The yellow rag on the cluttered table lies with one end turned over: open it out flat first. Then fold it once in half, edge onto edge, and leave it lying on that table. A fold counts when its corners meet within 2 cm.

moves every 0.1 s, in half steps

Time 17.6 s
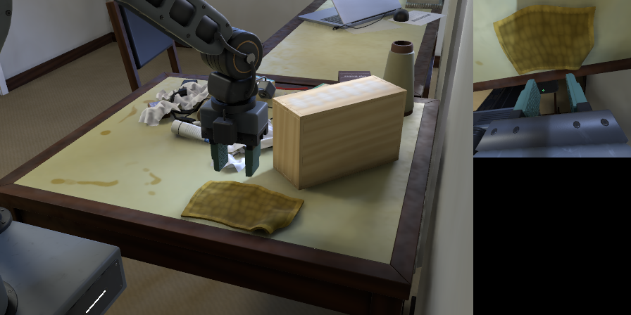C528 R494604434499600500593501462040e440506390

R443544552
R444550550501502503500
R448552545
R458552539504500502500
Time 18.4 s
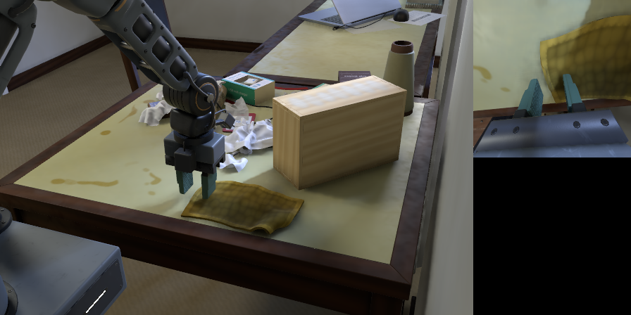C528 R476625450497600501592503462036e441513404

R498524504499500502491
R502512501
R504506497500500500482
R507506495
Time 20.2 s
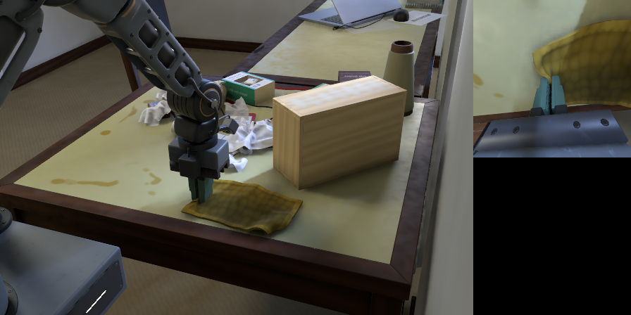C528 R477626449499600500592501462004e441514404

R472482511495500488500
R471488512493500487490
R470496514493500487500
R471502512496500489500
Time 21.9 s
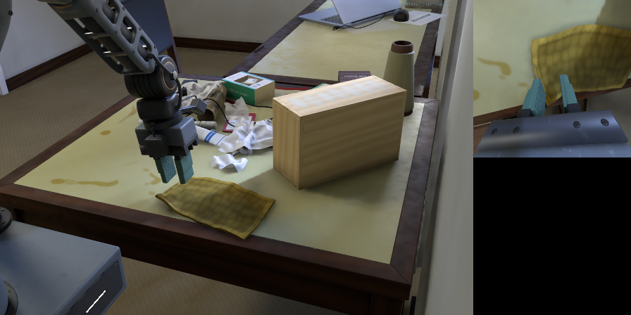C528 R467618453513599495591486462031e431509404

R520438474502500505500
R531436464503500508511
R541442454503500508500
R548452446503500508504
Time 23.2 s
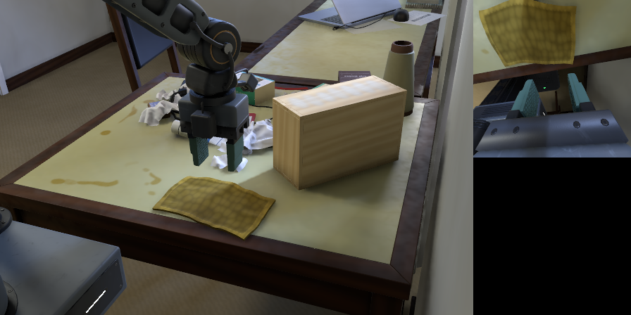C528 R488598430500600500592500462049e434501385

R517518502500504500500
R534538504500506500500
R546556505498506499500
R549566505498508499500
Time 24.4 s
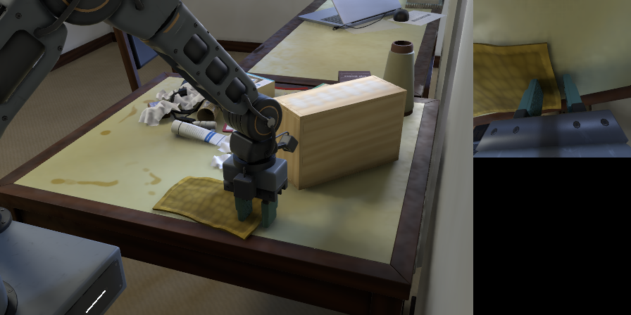C528 R503628431501600499588499453034e454518396

R494506504
R492504503498500499490
R492504503498500499491
R489504504500500500493
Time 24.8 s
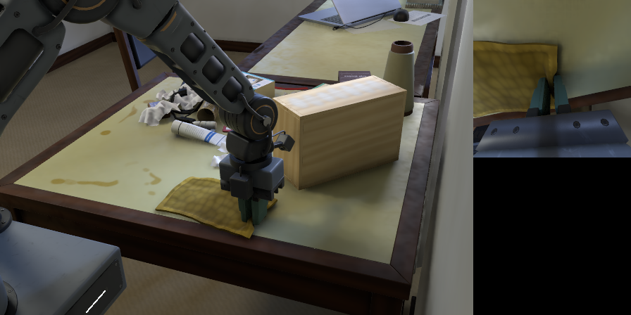C528 R502628432502600499588498453008e453518397

R489504504
R489504504
R492504503
hold
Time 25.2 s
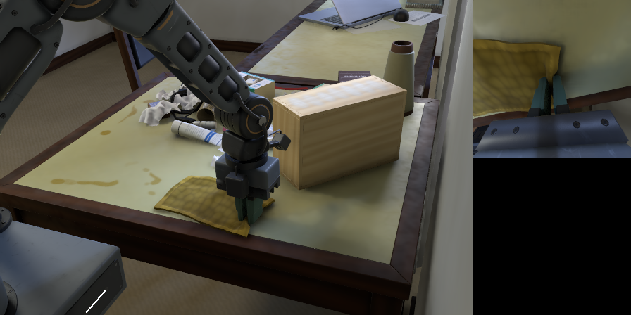C528 R500628433502600500588498453008e452517397

hold
R491484504
R482462509
R474446516
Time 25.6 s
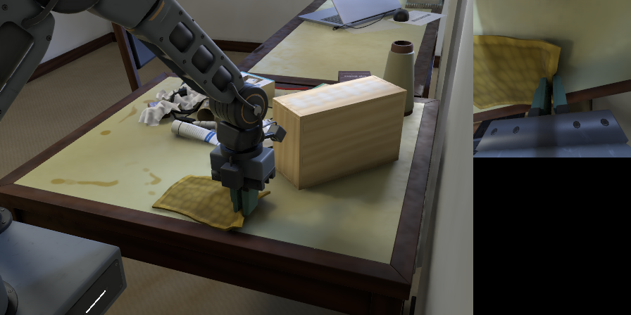C528 R498623434502600499588498453008e450515396

R468440520498502499500
R460442522498504499500
R453448526498504499500
R448468532499504497500
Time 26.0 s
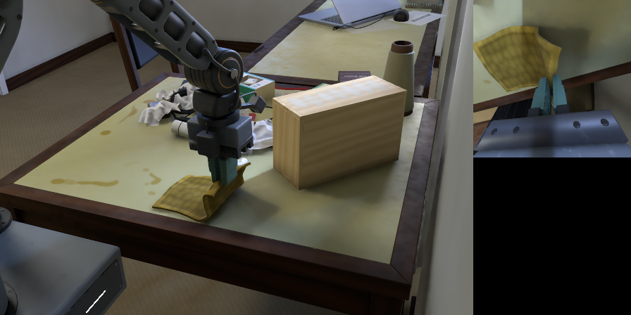C528 R488611440503600498587496451008e441508394

R444490537499504497500
R442516536498504499500
R445534533498504499500
R452546529499504497500
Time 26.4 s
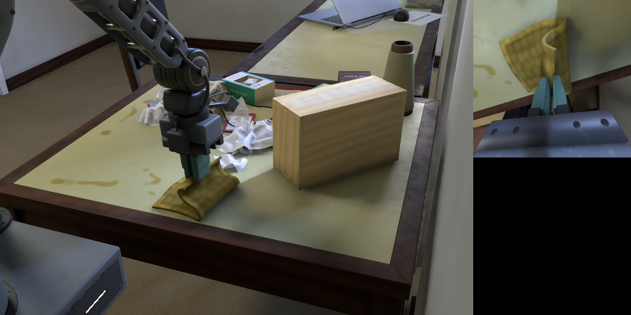C528 R476615447505600497585494448008e436508398

R455548527499504497500
R462542521
R474532516500502500500
R487518509
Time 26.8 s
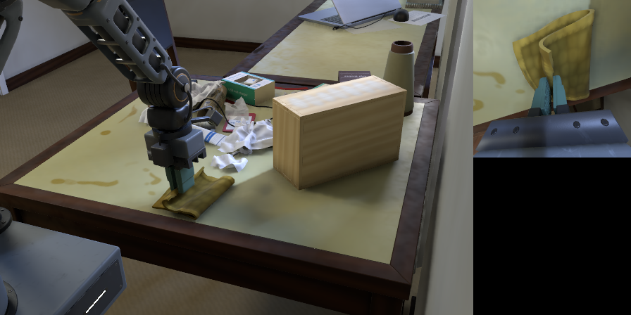C528 R469624451506600496584493446008e435511405

R495506502
hold
R500500500
R500500500500500500512
R499500502
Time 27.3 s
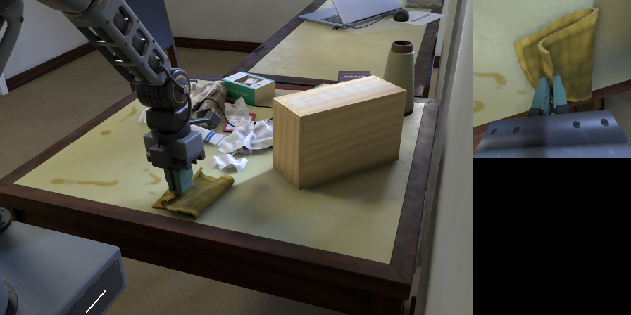C528 R468624451506600496584493446008e435511405

R496496503500500500516
R496486503
R498470499502500501535
R496452494
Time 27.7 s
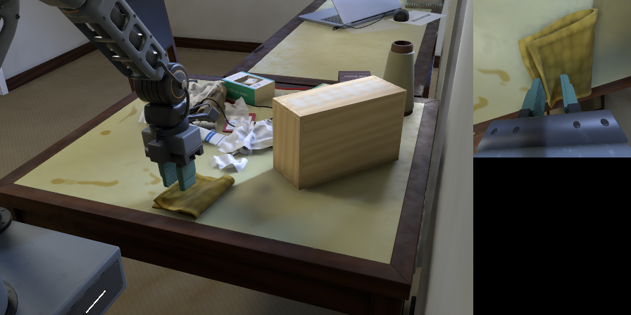C528 R468621452506600496584493446032e433510404

R495434488501500503540
R488422479502500505540
R482418469504500506539
R475434456504500506500
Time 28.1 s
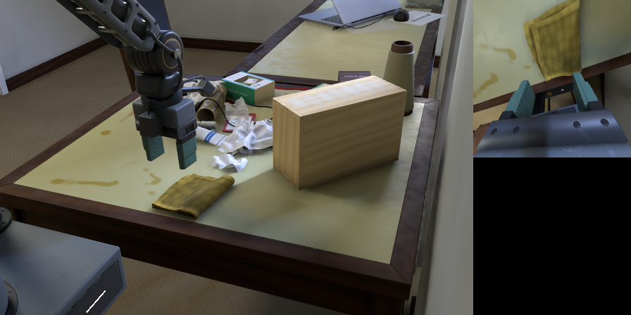C528 R465605447503600498584497446068e427502393

R474454453504500506500
R483478471
R494494490
hold
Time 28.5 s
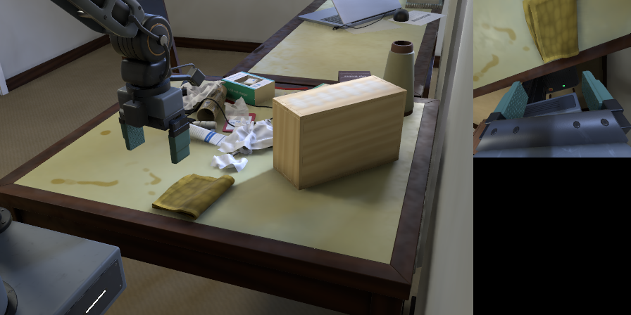C528 R462598441500600500584500446089e423498385

hold
hold
hold
hold
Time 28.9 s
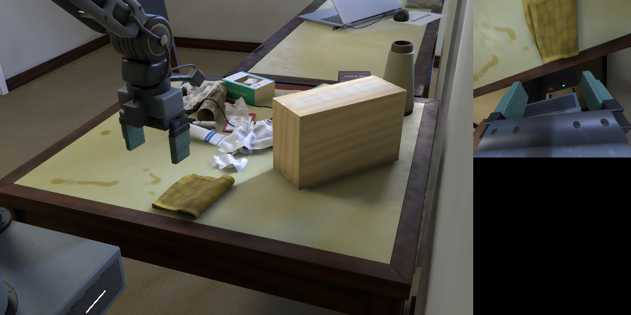C528 R462598441500600500584500446089e423498385

hold
hold
hold
hold
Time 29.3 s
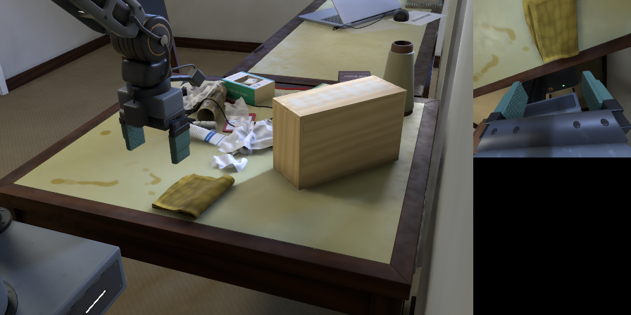C528 R462598441500600500584500446089e423498385

done
